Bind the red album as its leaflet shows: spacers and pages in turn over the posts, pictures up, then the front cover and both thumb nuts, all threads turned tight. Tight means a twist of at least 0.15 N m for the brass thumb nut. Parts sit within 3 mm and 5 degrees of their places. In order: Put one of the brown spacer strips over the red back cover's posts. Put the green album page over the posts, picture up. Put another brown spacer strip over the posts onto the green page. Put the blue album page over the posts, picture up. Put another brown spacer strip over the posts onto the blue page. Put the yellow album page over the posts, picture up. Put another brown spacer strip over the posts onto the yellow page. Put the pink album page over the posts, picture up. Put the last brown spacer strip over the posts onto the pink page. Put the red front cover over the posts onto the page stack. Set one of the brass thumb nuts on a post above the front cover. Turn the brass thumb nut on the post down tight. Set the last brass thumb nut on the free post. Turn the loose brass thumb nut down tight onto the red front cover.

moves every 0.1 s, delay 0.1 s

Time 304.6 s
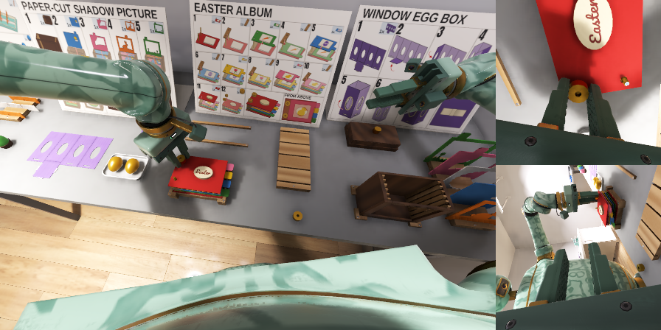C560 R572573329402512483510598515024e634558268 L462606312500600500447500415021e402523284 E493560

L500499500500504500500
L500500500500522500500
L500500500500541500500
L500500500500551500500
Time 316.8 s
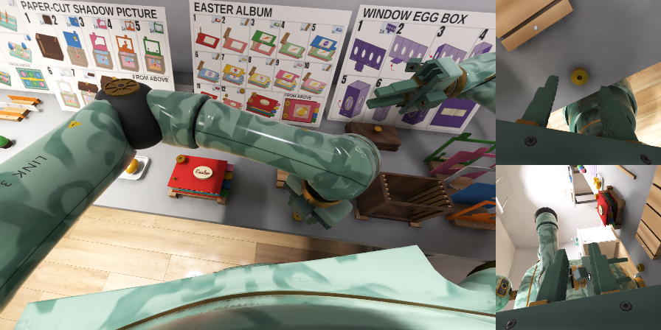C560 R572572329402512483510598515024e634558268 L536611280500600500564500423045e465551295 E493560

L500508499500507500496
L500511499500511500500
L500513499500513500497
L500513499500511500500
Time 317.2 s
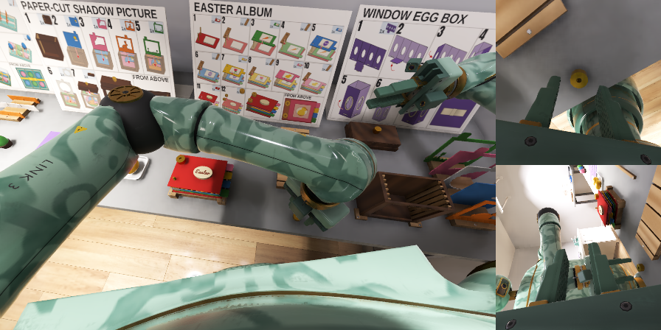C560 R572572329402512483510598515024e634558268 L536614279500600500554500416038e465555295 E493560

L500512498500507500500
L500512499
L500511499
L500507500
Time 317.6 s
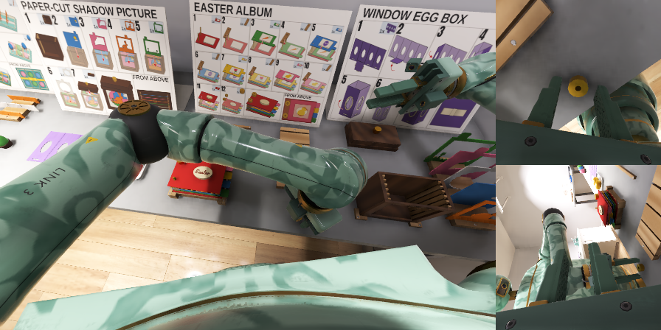C560 R572572329402512483510598515024e634558268 L536620279500600500546500411038e465559293 E493560

L500502500501501500497
hold
L500499499500500500495
hold
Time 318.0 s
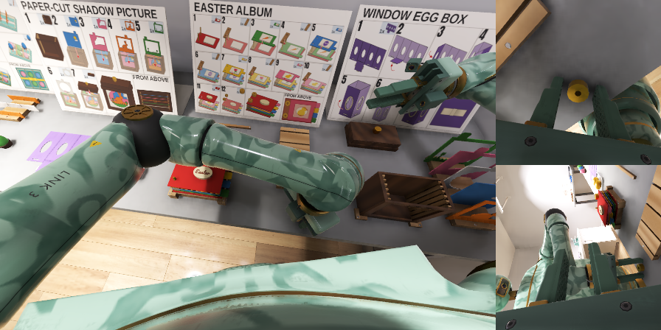C560 R572572329402512483510598515024e634558268 L536621279500600500546501411032e465560293 E493560

hold
L500499500500500499468
hold
L500500500500500500500
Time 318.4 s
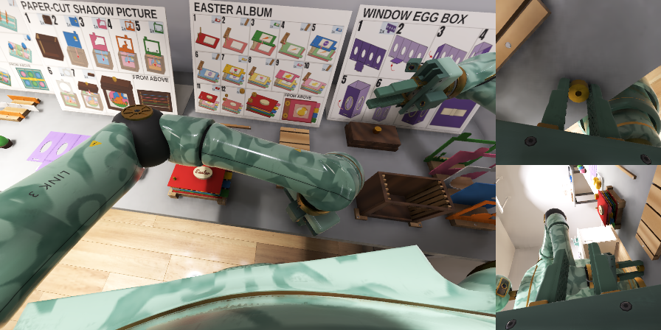C560 R572572329402512483510598515024e634558268 L536621279500600500546500411021e465560293 E493560

hold
hold
hold
L499486499
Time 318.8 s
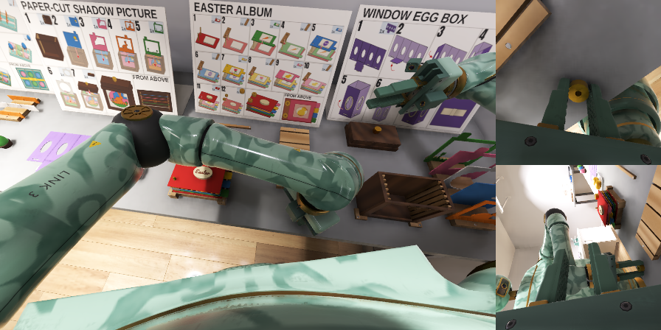C560 R572572329402512483510598515024e634558268 L536621279500600500546500411021e465560293 E493560

L498472500500499500500
L494464501500492500500
L490464502500485500500
L487471503500482500500
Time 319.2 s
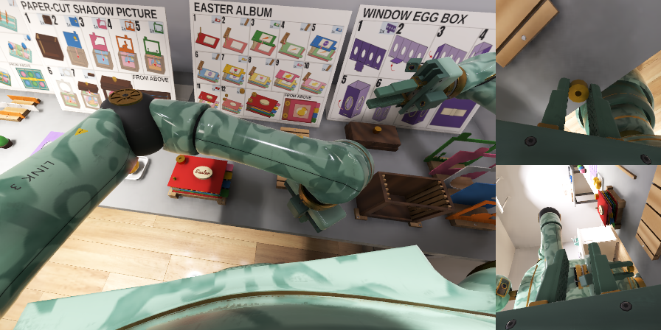C560 R572572329402512483510598515024e634558268 L535610280501600500553500415021e463549296 E493560

L484479504499481501500
L472485507499481501500
L459488511500481500500
L450492513500481500500e450491503
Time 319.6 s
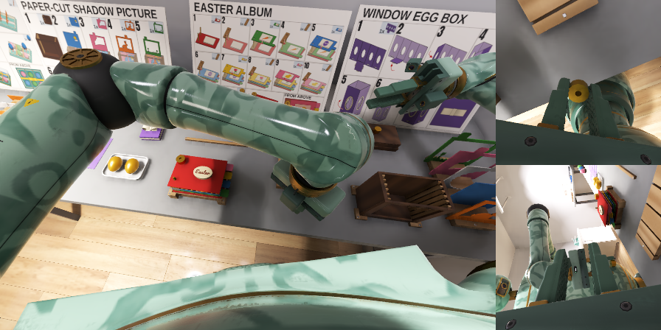C560 R572572329402512483510598515024e634558268 L525601282500600500574500433021e451540299 E493560

L447497514499481501500
L446500514499481501500
L446500514500481501500
L445500514500481501500
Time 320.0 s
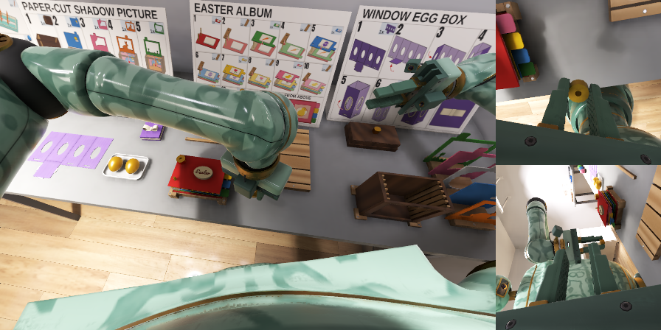C560 R572573329402512483510598515024e634558268 L503600288501600500590499456021e428538297 E493560

L445500515500481500500
L446500515500482500500
L445500514500481501500
L446500514500481501500
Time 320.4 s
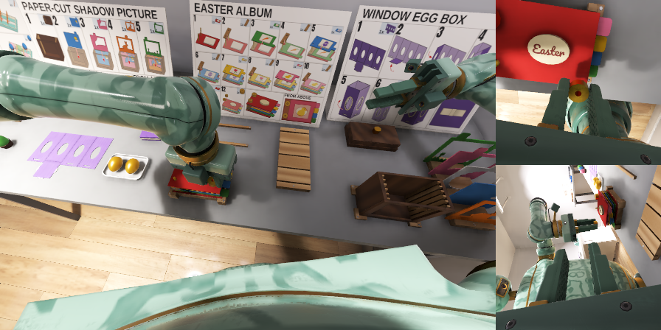C560 R572573329402512483510598515024e634558268 L480600295501600501598499482021e405537288 E493560

L449500514500481501500
L458500512499481501500
L469500508500479501500
L483500504500467500500
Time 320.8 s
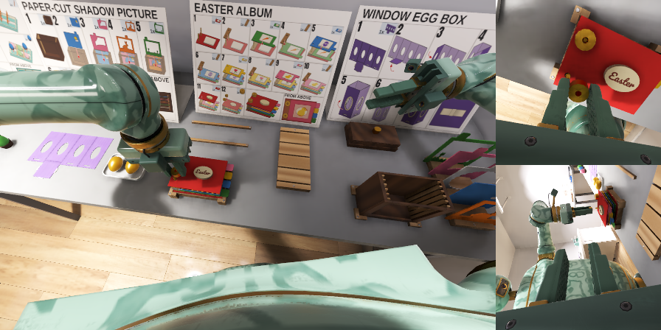C560 R572573329402512483510598515024e635558268 L461600300500600500599500511021e391536277 E493560

L494500501500453500500
L499500500500446500500
L500500500500445500500
L500500499500445500500
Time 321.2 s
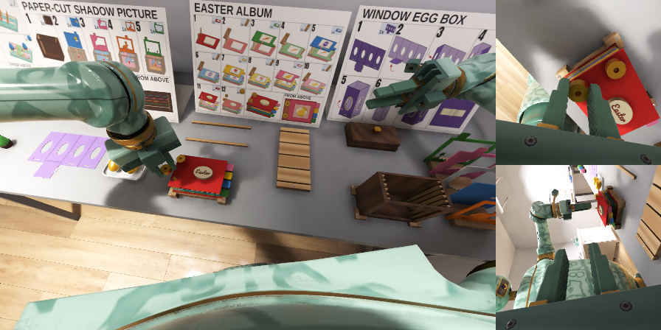C560 R572573329402512483510598515024e634558268 L457600301500600500570500571021e390532276 E493560

L500499499500445500500
L501499499500445499500
L500499500500444499500
L500500500499445500500
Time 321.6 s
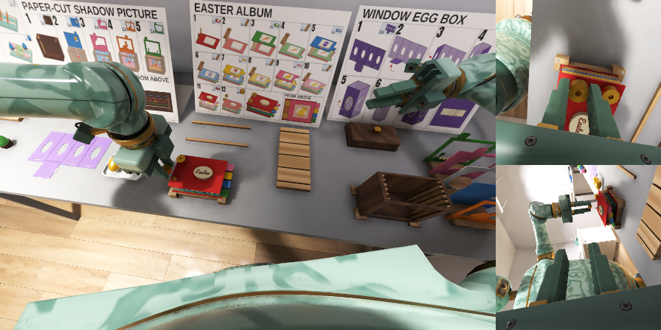C560 R572573329402512483510598515024e634558268 L458600301500600501496499600021e391526276 E493560

L500500499499445500500
L500499499500445500500
L500499499500445500500
L500499499500445499500
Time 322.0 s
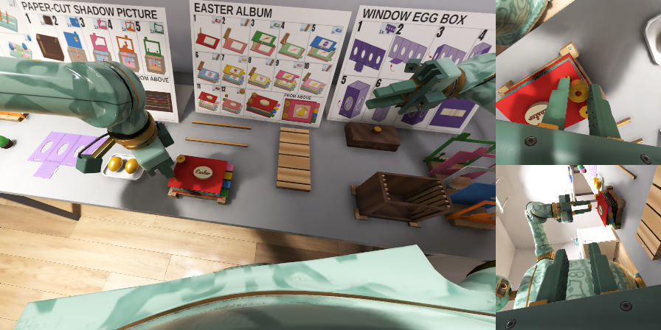C560 R572573329402512483510598515024e634558268 L457600301500600500424500565021e394521277 E493560

L500499500500445499500
L500499499500445500500
L500500499500444500500
L500500499500444500500
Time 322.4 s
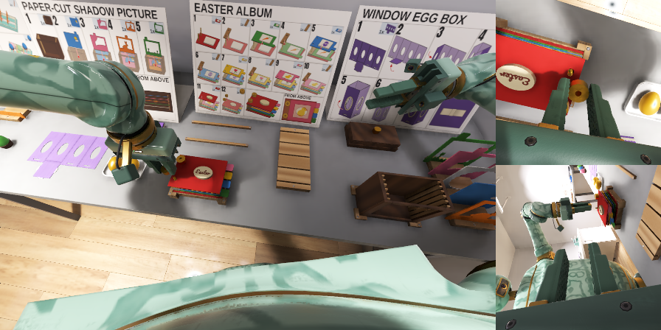C560 R572573329402512483510598515024e634558268 L458600301500600500401500489021e396515277 E493560

L500499500500445500500
L500499500500445500500
L500499499500448500500
L500499499500467500500
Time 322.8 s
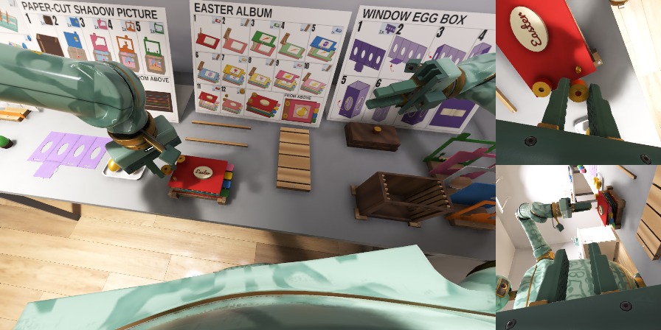C560 R572573329402512483510598515024e634558268 L458600301500600500440500420021e399509277 E493560

hold
L499500500500498500500
hold
L501500499
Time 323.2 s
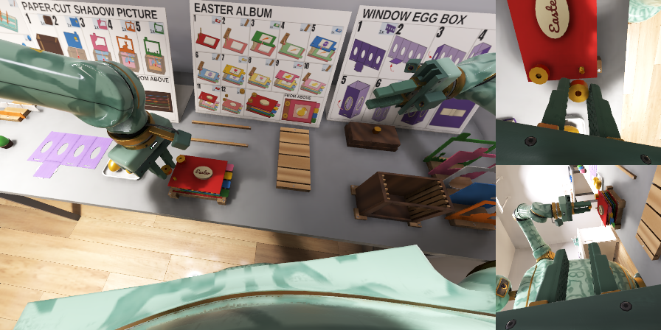C560 R572573329402512483510598515024e634558268 L457600301500600500457500410021e400508277 E493560

L504502496
L507504494
L506506495
L504507497
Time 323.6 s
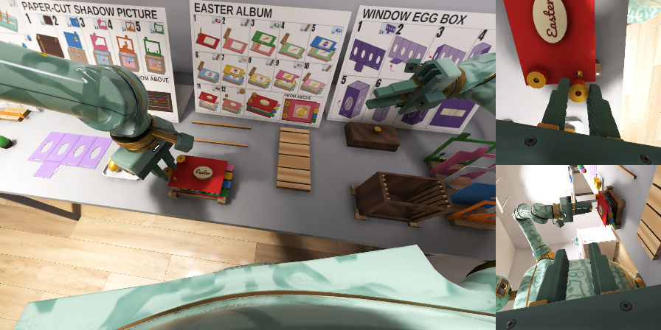C560 R572573329402512483510598515024e634558268 L459602299500600500457500410021e402509279 E493560

L502505499
hold
hold
hold
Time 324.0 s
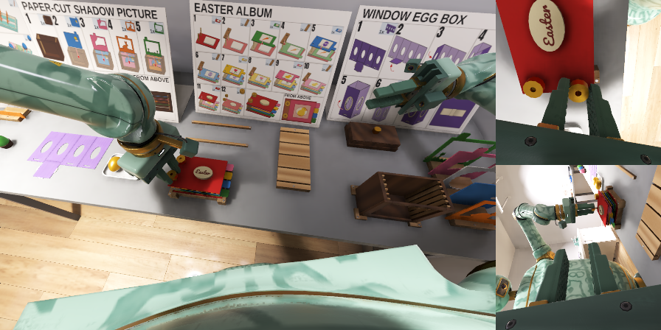C560 R572573329402512483510598515024e634558268 L460603299500600500456500410021e402509280 E493560

hold
L500500499
L500502499
L500505499
L500506500
L499506500
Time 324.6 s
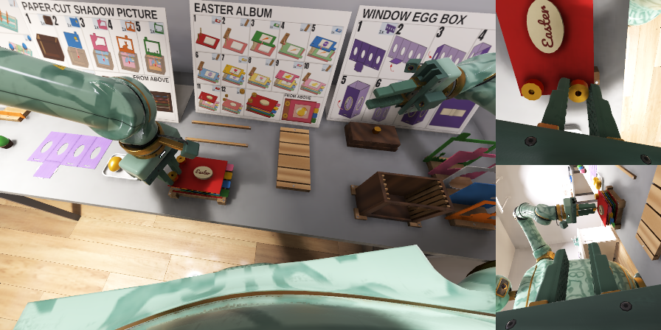C560 R572573329402512483510598515024e634558268 L460605299500600500457500410021e402511281 E493560

hold
hold
hold
L500501500500523500500
L500501500500546500500
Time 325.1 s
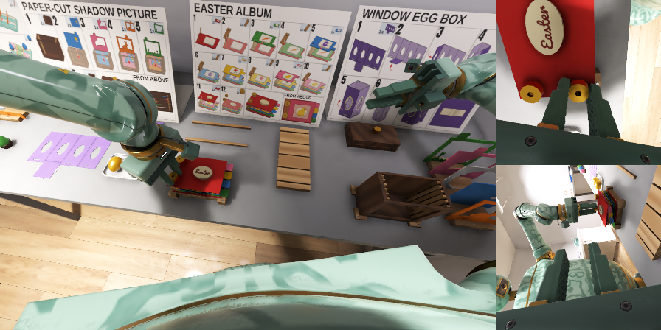C560 R572573329402512483510598515024e634558268 L460606299500600500454500411021e402512281 E493560

L500501500500555500500
L500501500500556500500
L500501500500557500500
L500501500500556500500
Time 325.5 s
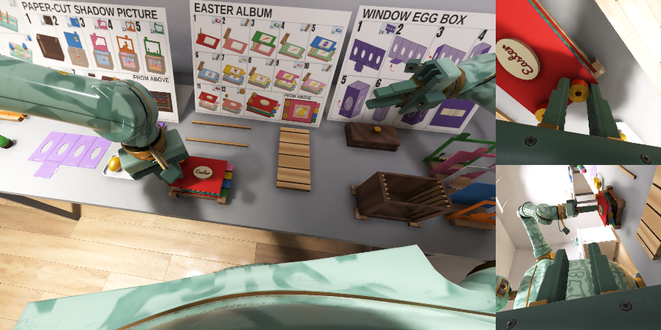C560 R572573329402512483510598515024e634558268 L460606299500600500404500472021e399517280 E493560

L501501500500556500500
L501501500500557500500
L500501500500557500500
L500501500500556500500
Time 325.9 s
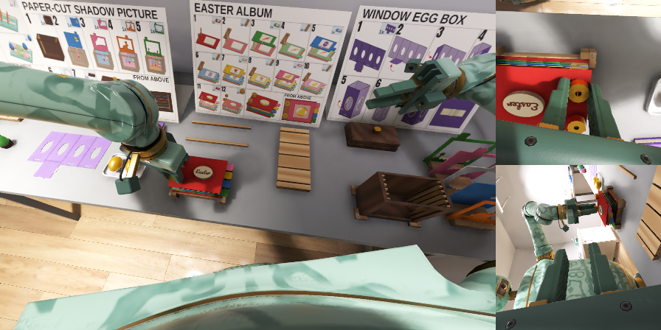C560 R572573329402513483510598515024e634558268 L460606299500600500414500551021e396522280 E493560

L500501500501556500500
L500501500501556500500
L500501500500557500500
L501501500500553500500
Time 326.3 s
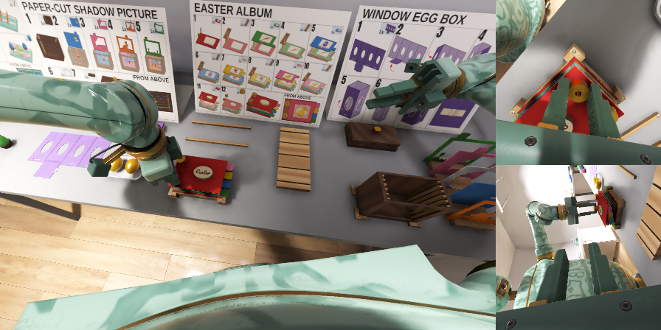C560 R572573329402512483510598515024e634558268 L460606299500600500479500598021e394528279 E493560

L501501500501533500500
L500501500500513500500
hold
hold
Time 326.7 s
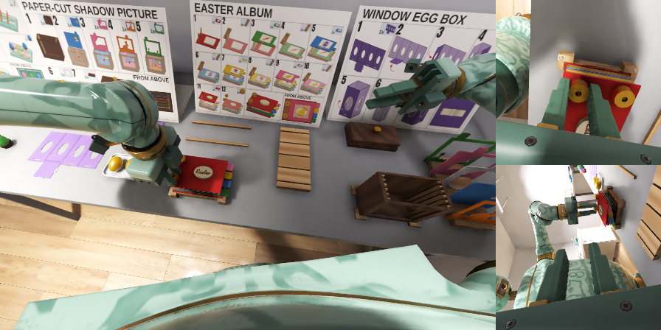C560 R572573329402512483510598515024e634558268 L460606299500600500519500598021e394529279 E493560

L500501500501523500500
L500501500501546500500
L500501500500555500500
L500501500500556500500
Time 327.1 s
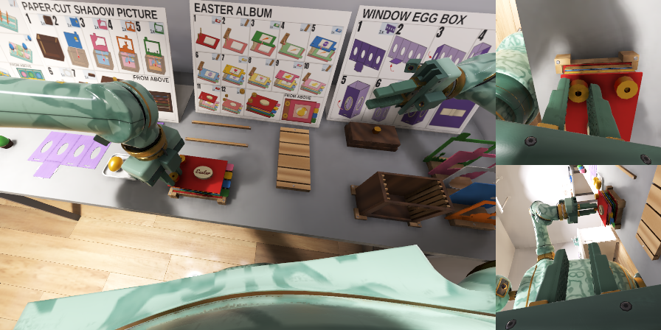C560 R572573329402512483510598515024e634558268 L460606299500600500558500582021e393532279 E493560

L500501500501556500500
L500501500501557500500
L500501500500556500500
L500501500500556500500
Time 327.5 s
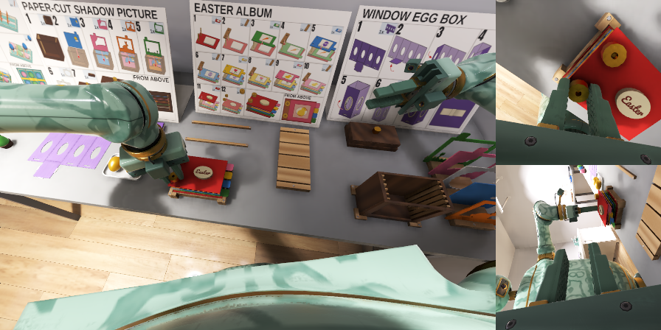C560 R572573329402512483510598515024e634558268 L460606299500600500599500513021e392537278 E493560

L500501500501557500500
L500501500501557500500
L500501501501556501500
L500501501500556501500
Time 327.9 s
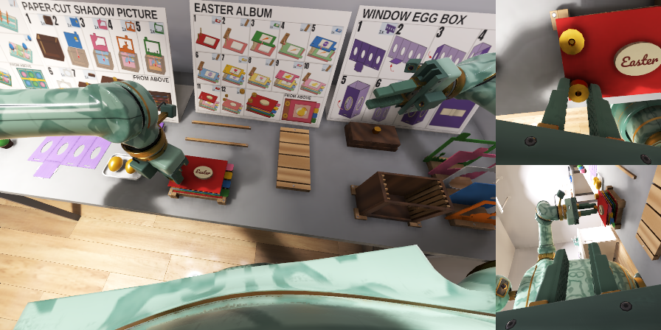C560 R572573329402513483510598515024e634558268 L460606299500600500577500436021e392542277 E493560

L500501501500557500500
L500501501501553500500
L499501501501534500500
hold
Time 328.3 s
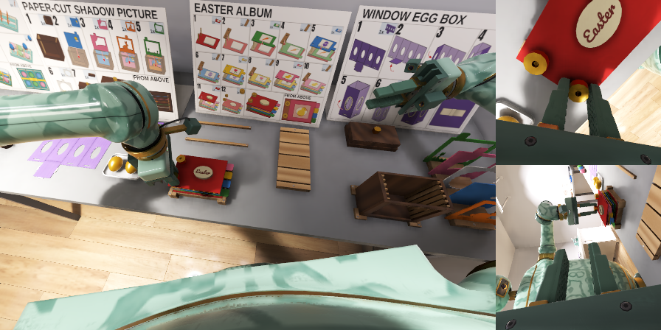C560 R572573329402513483510598515024e634558268 L460606299500600500511500401021e391546277 E493560

hold
hold
L500501501500500500511
hold
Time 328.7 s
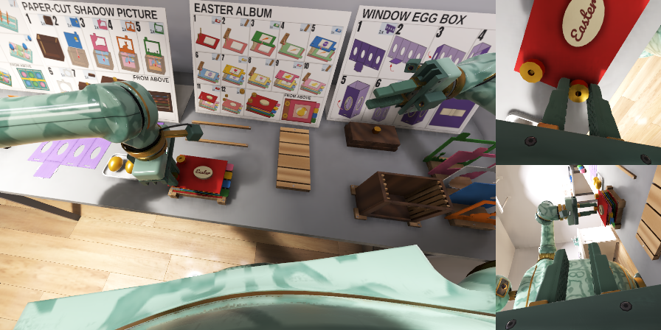C560 R572573329402512483510598515024e634558268 L460606299500600500507500400026e391546277 E493560

hold
hold
L500499499501488500500
L500499499500466500500
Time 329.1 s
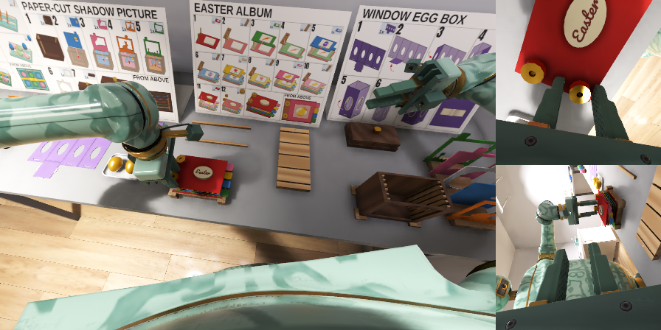C560 R572573329402512483510598515024e634558268 L460607299500600500509500400032e391546277 E493560

L500499499500450500500
L500499500500445500500
L500499500500445499500
L500499499500445499500
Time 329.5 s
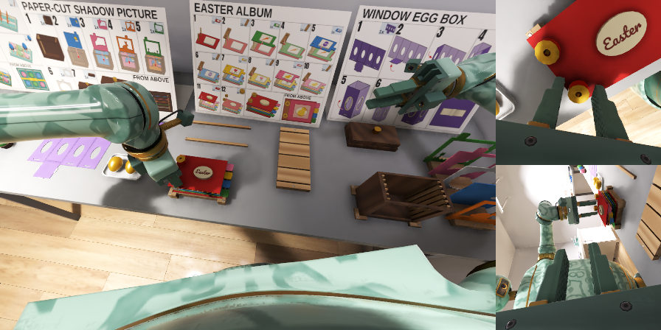C560 R572573329402512483510598515024e634558268 L460606299500600500572500430032e392541277 E493560

L500499499500444500500
L500499499500444500500
L500499499500445500500
L500499499500444500500
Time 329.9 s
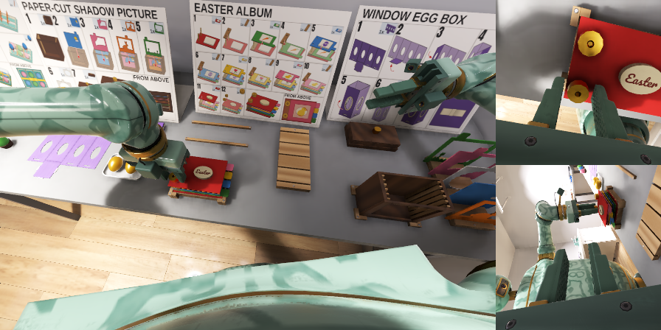C560 R572573329402512483510598515024e634558268 L460606299500600500600500505032e392537278 E493560

L500499500500444499500
L500500500500445499500
L500500500500445500500
L500499500499444500500
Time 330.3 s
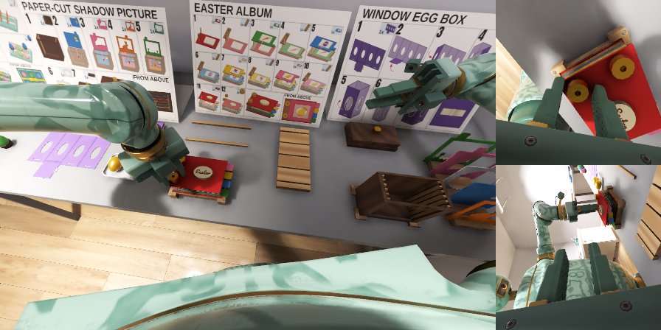C560 R572573329402512483510598515024e634558268 L460606299500600501564499577032e393532279 E493560

L500499499499444500500
L500500500500445500500
L500500500500444500500
L500499499500444500500
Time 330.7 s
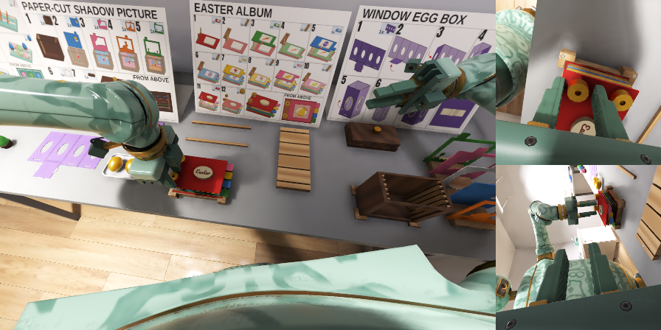C560 R572573329402512483510598515024e634558268 L460606299500600500487500599032e395528280 E493560

L500499499500445500500
L500499500500444499500e505486501
L500500500500444499500
L499500500500445500500
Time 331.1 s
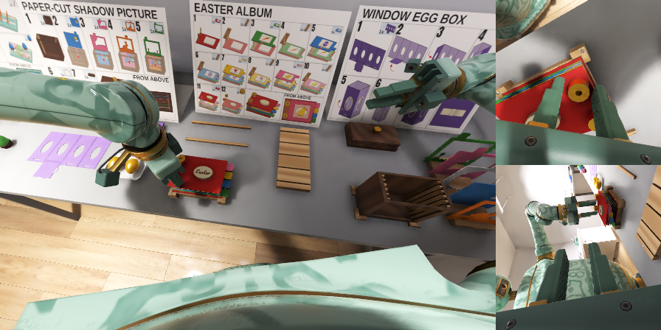C560 R572572329402512483510598515024e634558268 L460606299500600500418500558032e397522280 E493560

L499499499500445500500
L500499499500444500500
L500499499500445500500
L500499499500445499500
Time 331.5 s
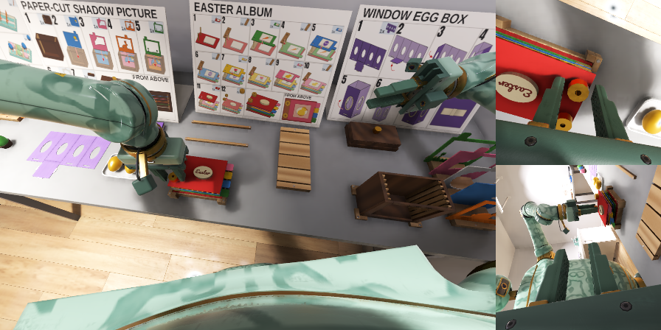C560 R572572329402513483510598515024e635558268 L460606299500600500402500480032e399516281 E493560

L499499499500444499500
L499500499500444500500
L500500500500457500500
L500499500500479500500
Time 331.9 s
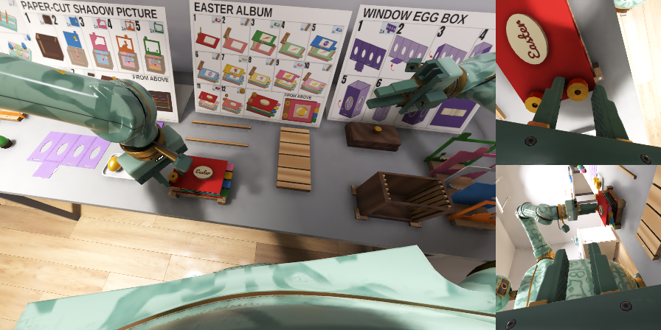C560 R572572329402512483510598515024e635558268 L460606299500600500447500415032e402511281 E493560

hold
hold
L500500499500501500468
hold
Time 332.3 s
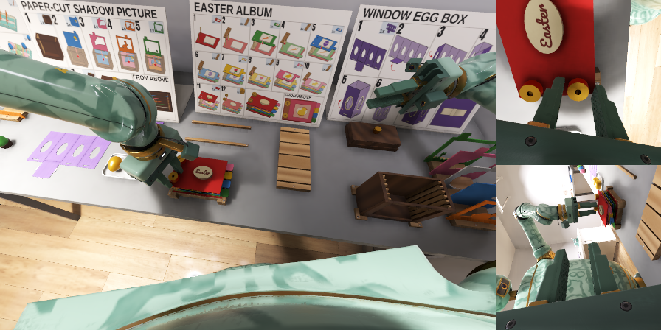C560 R572572329402512483510598515024e635558268 L460606299500600500456500410028e402511280 E493560

hold
hold
L500500500500512500500
L500500500500532500500
